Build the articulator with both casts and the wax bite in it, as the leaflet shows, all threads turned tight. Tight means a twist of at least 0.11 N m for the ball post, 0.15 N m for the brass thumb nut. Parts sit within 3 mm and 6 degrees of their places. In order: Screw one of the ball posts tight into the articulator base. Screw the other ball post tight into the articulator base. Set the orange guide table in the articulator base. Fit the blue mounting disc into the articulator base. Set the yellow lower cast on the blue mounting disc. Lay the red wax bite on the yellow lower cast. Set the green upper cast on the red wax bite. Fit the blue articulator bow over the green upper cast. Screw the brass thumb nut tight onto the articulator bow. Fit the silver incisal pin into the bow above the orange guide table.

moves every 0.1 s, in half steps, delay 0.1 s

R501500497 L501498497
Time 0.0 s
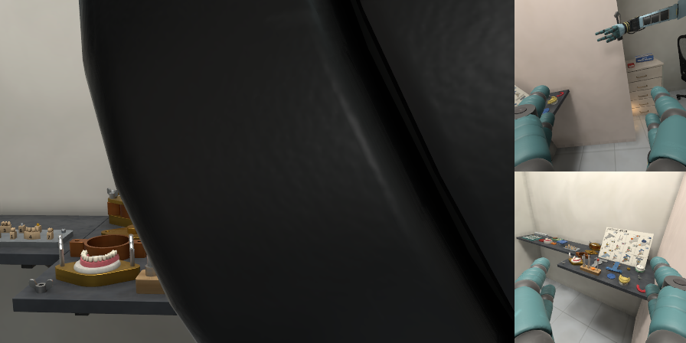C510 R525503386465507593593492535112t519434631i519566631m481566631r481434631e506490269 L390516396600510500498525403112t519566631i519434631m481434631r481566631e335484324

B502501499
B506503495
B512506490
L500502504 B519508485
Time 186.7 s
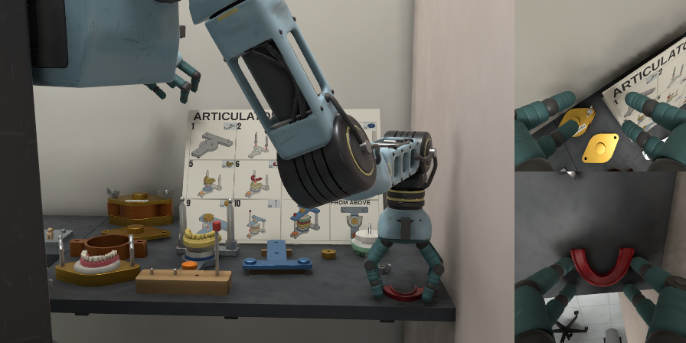C510 R554587496498600493598500480063t519463631i519542631m481537631r481463631e516524434 L455516604532579553577511437049t518533616i519467616m481468616r481532616e362466567

Rt500504500i500494500m500493500r500505500
Rt500507499i500489499m500490499r500509499
hold
Rt500509499i500487499m500491498r500508498
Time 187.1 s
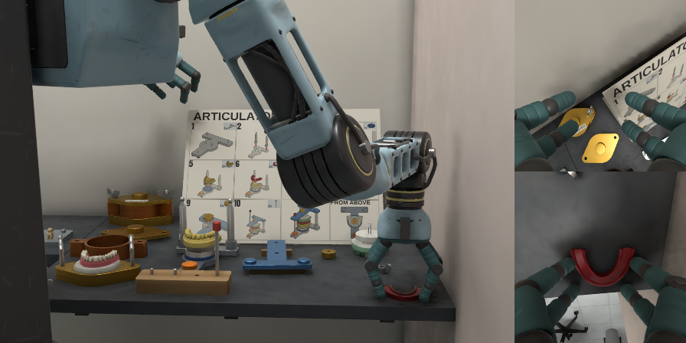C510 R554587496499600493598500480061t519464631i519541631m481530631r481470631e516524434 L455516604532579553577511437049t518533616i519467616m481468616r481532616e362466567

Rt500509499i500486499m500494499r500506499
hold
hold
Rt500508499i500488499m500501500r500499500
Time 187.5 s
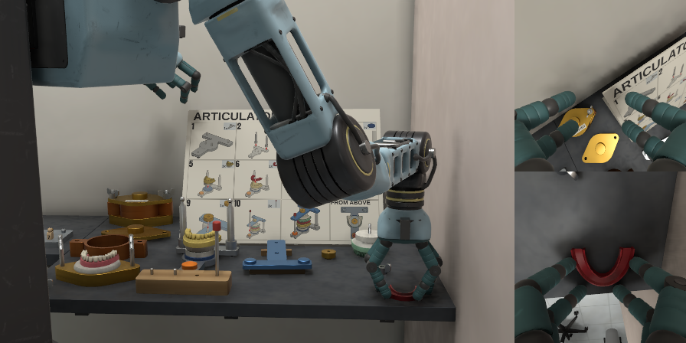C510 R554587496499600493598500480060t519465631i519541631m481523629r481476630e516524434 L455516604532579553577511437049t518533616i519467616m481468616r481532616e362466567

Rt500506500i500491500m500504501r500496501
R500500497t500505500i500493500m500506501r500494501
R500498497t500504500i500494500m500506501r500494501
R500496497t500505500i500491500m500502500r500498500
Rt500508499i500487499m500496499r500503499
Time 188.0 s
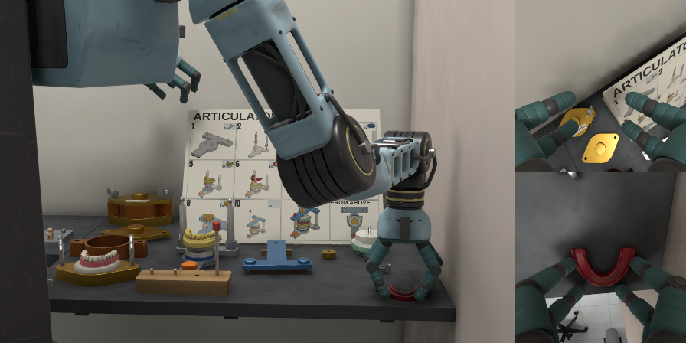C510 R554587496498600493598500480061t519465631i519542631m481527630r481472631e516524434 L455516604532579553577511437049t518533616i519467616m481468616r481532616e362466567

R500494497i500486499r500505499
R500492497m500495499r500505499
Rt500508499i500486499
R498494499i500487499m500499500r500501500
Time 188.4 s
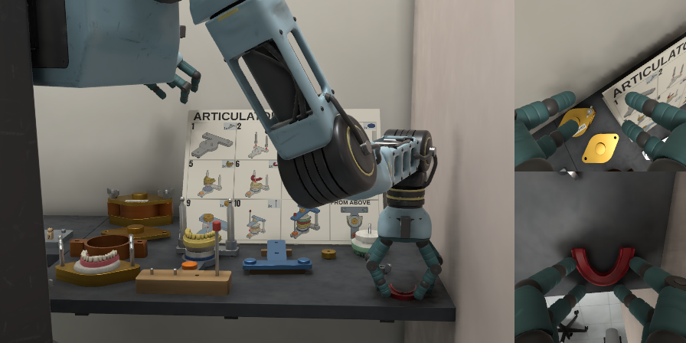C510 R554586496498600493598500480060t519465631i519541631m481524629r481475630e516524434 L455516604532579553577511437049t518533616i519467616m481468616r481532616e362466567

Rt500506500i500489500m500502501r500498501
Rt500505500i500491500m500504501r500496501
Rt500504500i500493500m500505501r500495501
Rm500505501r500495501
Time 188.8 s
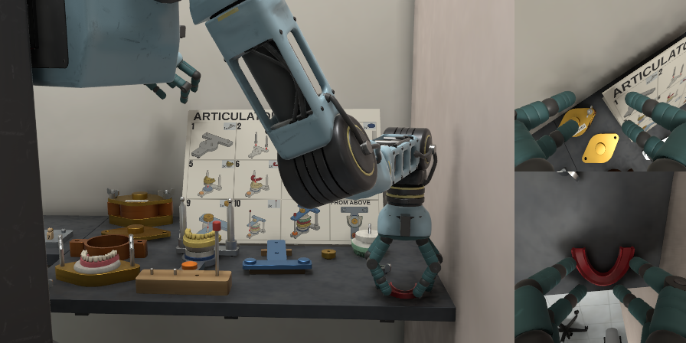C510 R554585496498600493598500480061t519465631i519541631m481525630r481474630e516524434 L455516604532579553577511437049t518533616i519467616m481468616r481532616e362466567

Rt500506499i500489500m500499500r500500499
R497498500t500509499i500486499m500495499r500504499
R485486506r500505499e503498500
R466472516
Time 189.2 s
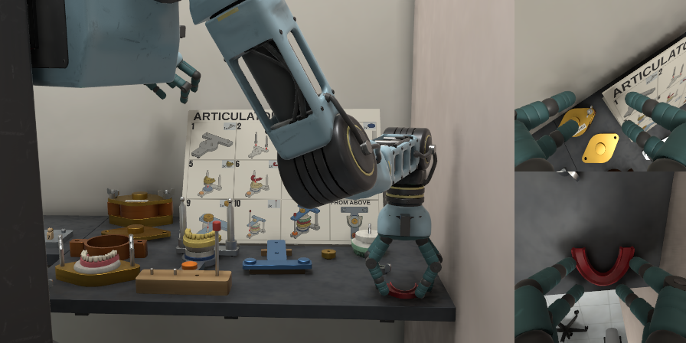C510 R554585496498600493598500480060t519465631i519541631m481526630r481473630e516524434 L455516604532579553577511437049t518533616i519467616m481468616r481532616e362466567

R436456530t500508499i500487499m500499500
R409444544t500497500i500498500m500510501r500492501
R390434555499500502500
R400440550m500509501r500492501
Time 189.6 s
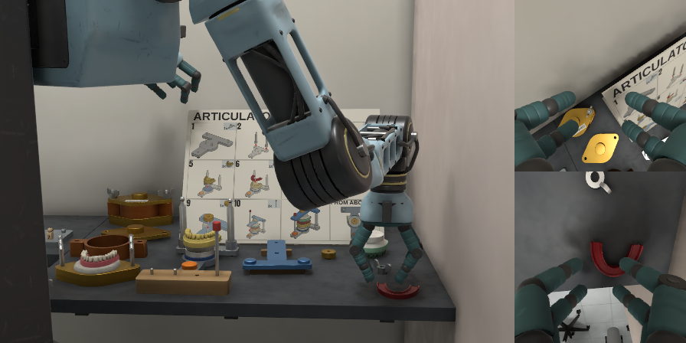C510 R546580500499600493598500480041t519472630i519530630m481524630r481475630e514525434 L455516604531579553577511437049t518533616i519467616m481468616r481532616e362466567

R433460531
R469482513
hold
hold
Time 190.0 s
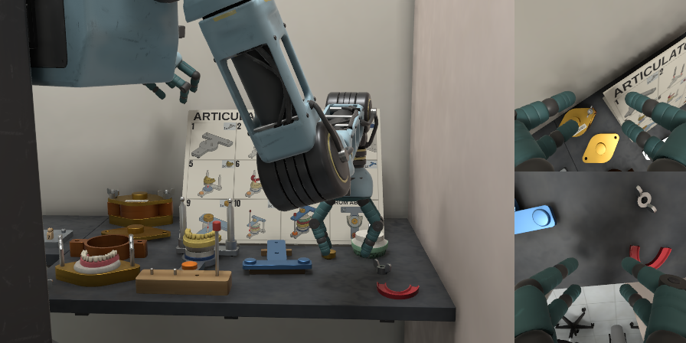C510 R533572507498600493598500480049t519467631i519532631m481532631r481468631e510526438 L455516604532579553577511437049t518533616i519467616m481468616r481532616e362466567

hold
hold
R508490494501484498500t500502500i500498500m500498500r500502500
R517482488501466496500t500508500i500492500m500492500r500508500
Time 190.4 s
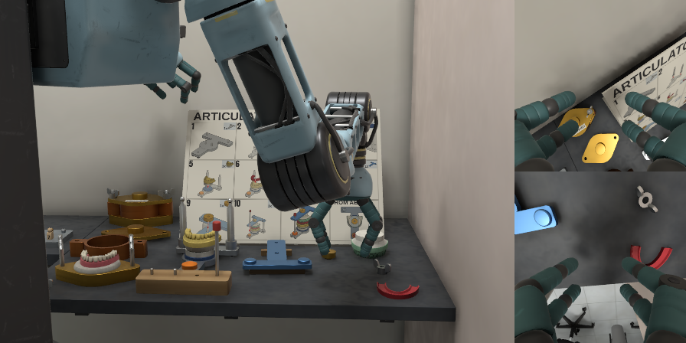C510 R533572507498600493598501480049t519467631i519532631m481533631r481467631e510526439 L455516604532579553577511437049t518533616i519467616m481468616r481532616e362466567

R533476478499436492500t500504499i500494499m500494499r500506499
R547478471498412490500t500504500i500496500m500496500r500504500
R558482465493394489500t500504500i500495500m500495500r500505500
R563492461490384490500
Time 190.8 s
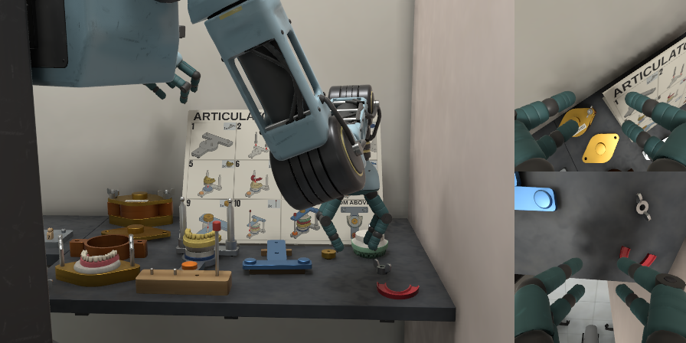C510 R537569505504600493599497510038t519472630i519527631m481527630r481473631e515524435 L455516604532579553577511437049t518533616i519467616m481468616r481532616e362466567

R563506461486382489500t500504500i500496500r500504500
R562524463483382489500t500501500
R558544465480390489500t500504499i500493498m500493498r500507498
R552560468482402490500t500501500i500498500m500498500r500502500
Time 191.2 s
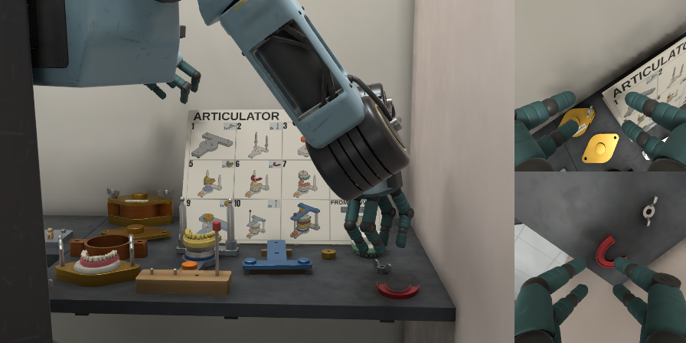C510 R548569499516598492572494569030t519477631i519523631m481523631r481477631e525518428 L455516604532579553577511437049t518533616i519467616m481468616r481532616e362466567

R537564474485426493500t500504500i500494499m500494499r500506499
R525558482491452495500t500500501i500499500m500499500r500501500
R512538489495476496500t500504499i500494499m500494499r500506499
R504520495t500499500i500503501m500503501r500497501
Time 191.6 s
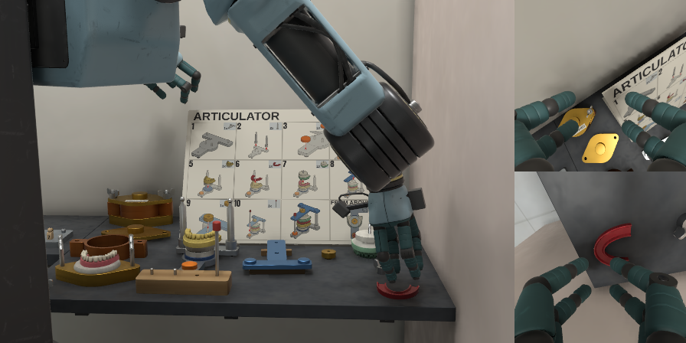C510 R555579495524597492533500595023t519480631i519518630m481519630r481481630e529515424 L455516604532579553577511437049t518533616i519467616m481468616r481532616e362466567

hold
Rt500498501
hold
hold
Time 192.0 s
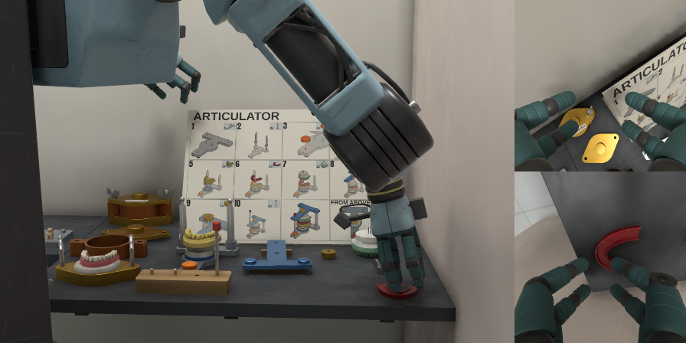C510 R556582494525596492529500596026t519479631i519520631m481521631r481479631e528515424 L455516604532579553577511437049t518533616i519467616m481468616r481532616e362466567

R500508500502498501500
R499518502
R499524502500496500500
R500522500500498500500
R501514498
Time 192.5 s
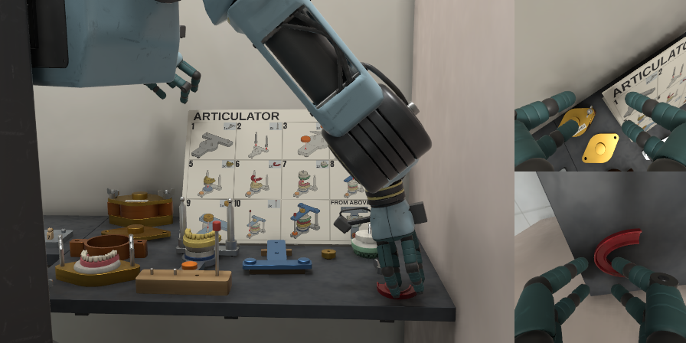C510 R556584495525597493528500596026t519479631i519521631m481521631r481479631e528516424 L455516604532579553577511437049t518533616i519467616m481468616r481532616e362466567

R500508497
hold
hold
hold
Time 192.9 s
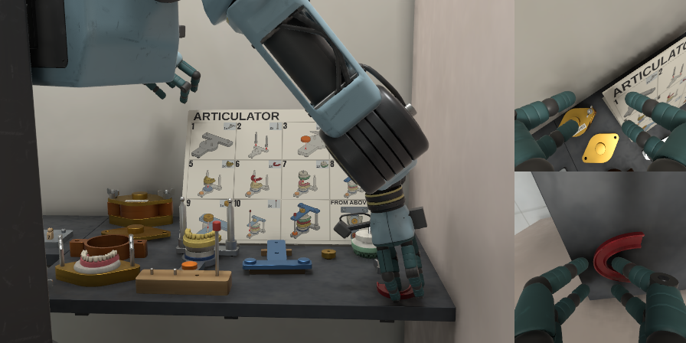C510 R556586495525597493527500596026t519479631i519521631m481521631r481479631e528516425 L455516604532579553577511437049t518533616i519467616m481468616r481532616e362466567

Rt500505500i500495500m500495500r500505500
hold
hold
R501504498500500500500t500505500i500495500m500495500r500505500
Rt500505500i500495500m500495500r500505500
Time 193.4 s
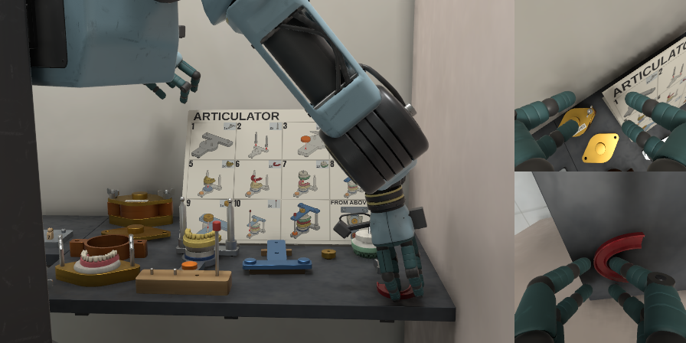C510 R556586495525597493527500596019t518482631i519518631m481517631r481483631e528516425 L455516604532579553577511437049t518533616i519467616m481468616r481532616e362466567

Rt500505500r500505500
R500504497t500505500i500495500m500495500r500505500
Rt500501500i500499500m500499500r500501500
Rt500503498i500494498m500495498r500504498
